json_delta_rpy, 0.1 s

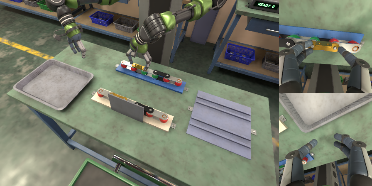R 307 -361 960, 0 0 -100, -57 -82 0, 44, tips 0 -31 145, 12 30 147, -12 30 147. L 275 -61 908, 0 1 -100, -25 -97 -1, 66, tips 0 42 145, 12 -42 146, -12 -41 146. Base. Camera 884 43 1439, -62 -9 -78, -18 98 2

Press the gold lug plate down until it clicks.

{"left": {"position": {"x": -0.9, "y": 0.6, "z": -2.6}}}
